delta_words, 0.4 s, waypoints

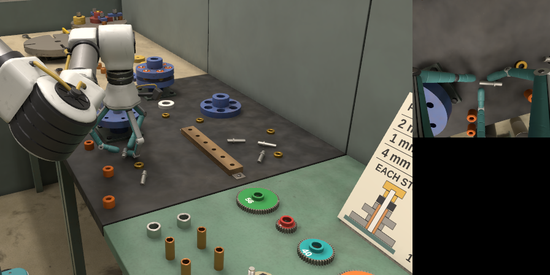R -191 546 986, 0 100 0, -42 0 -91, 28, tips 0 -19 166, 18 10 167, -18 10 167. Base. Camera 524, 0 44 90, 100 -1 0

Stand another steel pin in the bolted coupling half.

R down 1 near 1 tipaway 0 close 14t500507501i493496500m507497500 B500500500
